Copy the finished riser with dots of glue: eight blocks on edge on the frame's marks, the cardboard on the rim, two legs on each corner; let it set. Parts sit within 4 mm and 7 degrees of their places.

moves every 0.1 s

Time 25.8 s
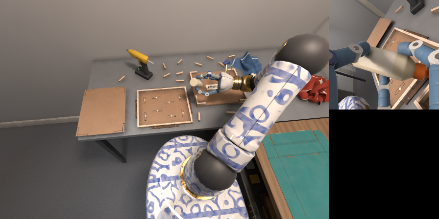C560 R542639369404518522521597514046t500469646i525515645m472517646e577560319 E494560

R560498532536513485500m507496498
R563499529535513482500
R566501525534512480500
R567502521533511478500
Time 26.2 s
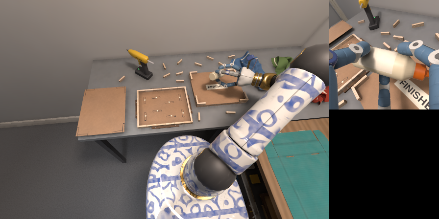C560 R568639382415523548549570552046t500469646i525515645m472517646e585562314 E494560

R568503517531511476500
R569504512529511474500e516509488
R569505507527511473500
R571506503525510471500
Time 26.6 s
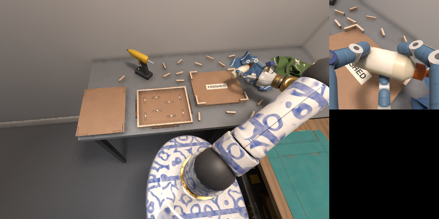C560 R598641387433527569575522563046t500469646i525515645m472517646e593567309 E494560

R571507499523510470500
R570508494520510469500
R569510490518509468500
R567511486515508468500
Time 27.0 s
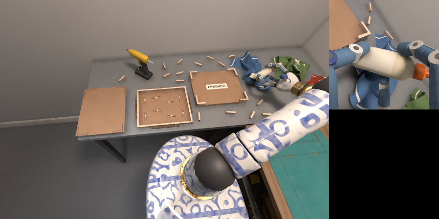C560 R628644385455530584579470553046t500469646i525515645m472516646e600573302 E494560

R565513483513508468500
R560514481509508468500i497501500
R555515480505507469500
R549515480502506472500
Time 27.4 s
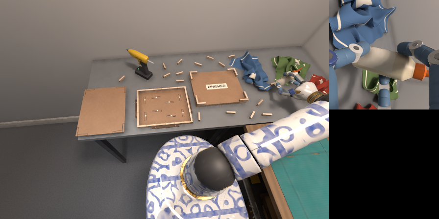C560 R653650378478534591561432540046t500469646i525515646m472516646e607579296 E494560

R542516481501505476500
R530518485500504482500
R518521491500502489500
R508522497500501495500
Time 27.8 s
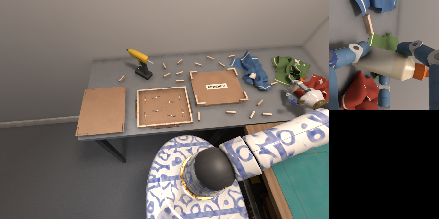C560 R665658372489537592546419538046t500469646i525515646m472516646e610584293 E494560

R502521499500501498500
R499516500
R499512500
hold
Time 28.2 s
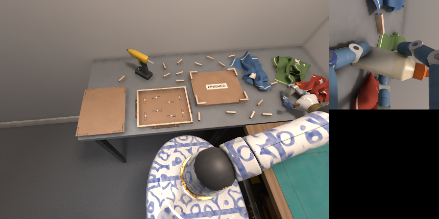C560 R664664372490537592545419537046t500469646i525515646m472516646e612589293 E494560

R500502500
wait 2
R500499500t500501500i498500500m504498499
R500498500t500501500i499500500m501500500
Rt500499500i501501500m499501500
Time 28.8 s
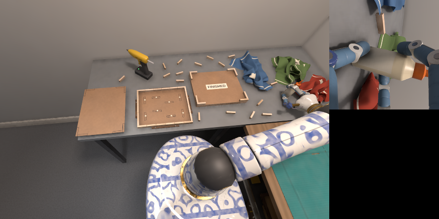C560 R665664372490537592545419537047t500469646i525515646m471517646e612589293 E494560

Ri500501500m501500500
R499497500t500499500i501501500m500500499
R498495498t500498500i502501500m499500500
R500495490t500493500i509506500m493504500e499494499
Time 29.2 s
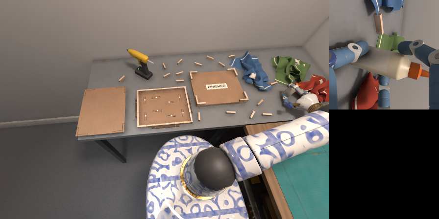C560 R664663372490537592545419537050t500467646i527516646m469517646e611588293 E494560

R502495480t500488500i513507500m489507500
R504492474m491506500
R504488471i506503500m496503500
R503485473
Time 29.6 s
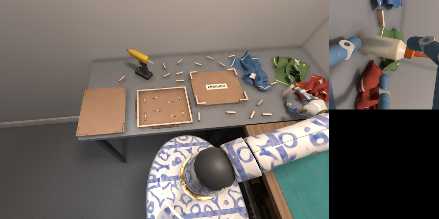C560 R666659361491537592546419537073t500456646i538522646m460523646e611584289 E494560

R502485478
R501491487
R501496495
hold
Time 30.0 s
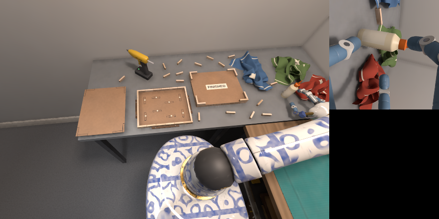C560 R666656356490537592545419537073t500456646i538522646m461523646e611581286 E494560

hold
R494500502495495497500t500505500i495497500m504497500
R486500504489488493500t500511500i490495500m509495500
R475500508482480488500t500512500i490494500m510494500
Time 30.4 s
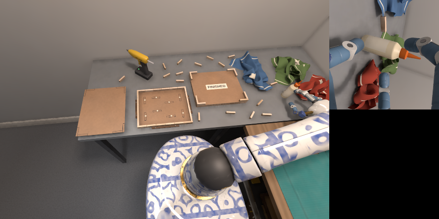C560 R662656357483547587535421550060t500463646i533519646m466520646e609579288 E494560

R468500510476474483500t500512500i490494500m510494500
R462500512471470480500t500512500i490494500m510494500
R459500512469468480500t500510500i490495500m510495500
R458501512468467479500t500505500i496498500m508495500
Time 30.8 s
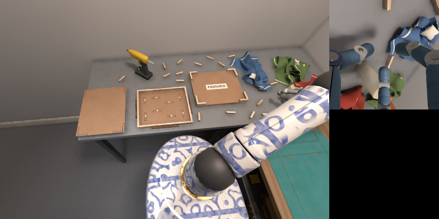C560 R646658360471582550486445582034t500476646i521512646m477513646e598570303 E494560

R458501513468467479500t500503500i496498500m504498500
R460501512469469480500t500501500i499499500m500499500
R462501511472472482500t500504498i494497498m504498498
R471501509479478486500t500501500i499499500m501499500
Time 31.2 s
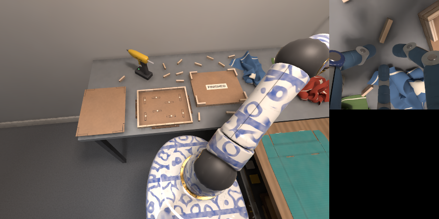C560 R631659363485599503441489580026t500479646i518511646m481511645e579564320 E494560

R481501506486485490500t500502499i497498499m503499499
R490501502492492495500t500504499i495497498m505497498
R496500501t500499501i501501501m500500501
hold
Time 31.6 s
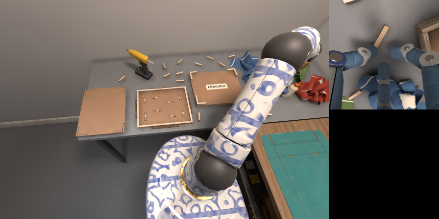C560 R628659364492599492433500574022t500480646i516509645m483510645e572564325 E494560

hold
R498511497e498504504
R497521494
R498525494
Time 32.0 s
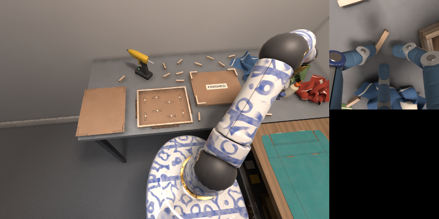C560 R627664362492599492433500574027t500479647i519511647m482511646e572565327 E494560

R499523495
R499521497
R499517499
R500509500
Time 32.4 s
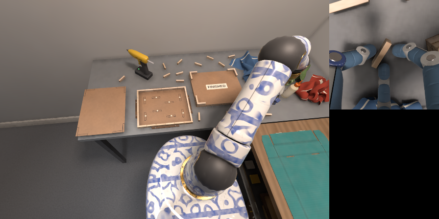C560 R627672361492599492433500574026t500479647i519511647m482510646e573568328 E494560

R500503500
hold
Rt500503500i497498500m501499501
Rt500505500i496497500m503498501
R500501499t500505500i495497500
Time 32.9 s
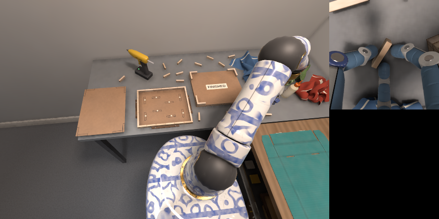C560 R627672362492599493433500574021t500482647i516509647m484509646e574568328 E494560

Rt500505500i495497500m504498500
Rt500505500i495497500m504498500
Rt500505500i495497500m504498500
Rt500500499i499499499m504498500
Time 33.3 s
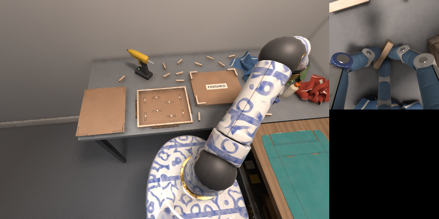C560 R627673361492599493433500574012t500486647i512507648m488508647e574568328 E494560

Rt500500499m504497500
Rm504497500
Rm504497500
Rt500503499i498498499m501498499
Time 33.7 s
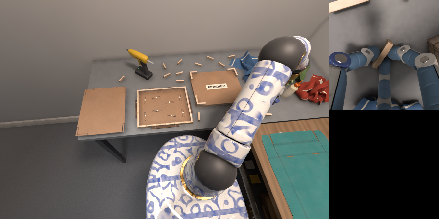C560 R627673361492599493433500574010t500484647i512507646m491506647e574568328 E494560

Rt500506498i493496497m504497497
Rt500507497i493495496m504496496
Ri494496497m505496497
hold
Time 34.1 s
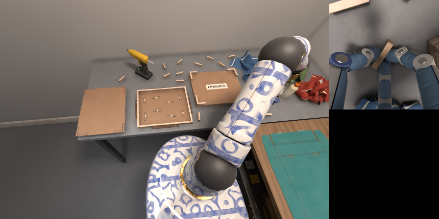C560 R627673361492599492433500574006t500486647i508506645m493506645e574568328 E494560

hold
R500488500
R498475500500499500500
R490468499500497500500
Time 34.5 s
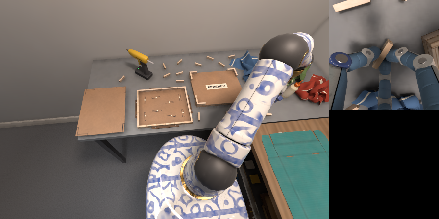C560 R626666361492599492432500573006t500486647i508506645m493506645e572566327 E494560

R479469497500495500500
R463473495499491499500
R448477492499487499500
R438481491499484499500
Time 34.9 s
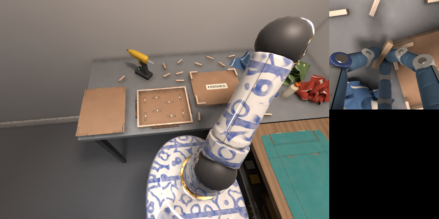C560 R609656358495599491422502563006t500486647i508506645m493506645e561553321 E494560

R435484490499483499500e458468478
R440489491499484499500
R446493492499486499500
R447495492498486500500
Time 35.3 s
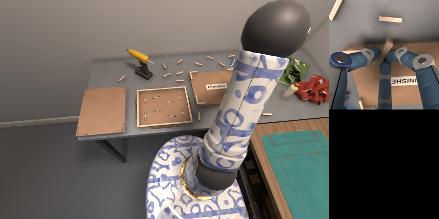C560 R585651355500600490410504544006t500486647i508506645m493506645e546541311 E494560

R441497492498485500500
R435499491499484499500
R432501489499483499500
R431504489499482499500
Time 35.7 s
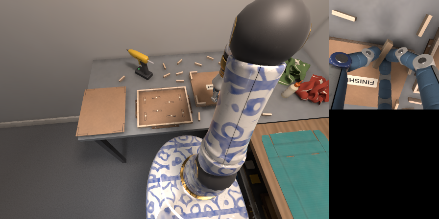C560 R558651350504599489402507521006t500486647i508506645m493506645e536535302 E494560

R431508490499482499500
R431513490499483500500
R435516490499484500500
R447519492499487500500
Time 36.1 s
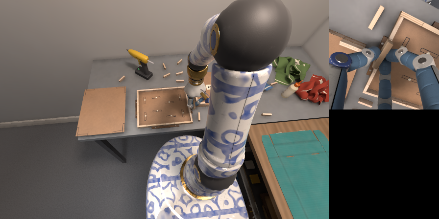C560 R531657346509599490400509496006t500486647i508506645m493506645e528534298 E494560

R460521494499490500500
R476522497500494500500
R489521498500497501500
R497514499500499501500
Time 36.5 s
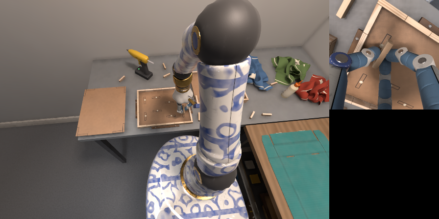C560 R522666344510599490401509488006t500486647i508506645m493506645e522537304 E494560

hold
hold
hold
R500508501
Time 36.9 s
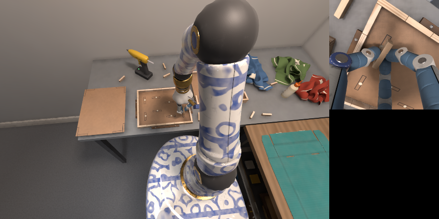C560 R522666345510599490401509488006t500486647i508506645m493506645e522537305 E494560

R500515501500500501500e494508513
R500517501
R501512500
R501507499
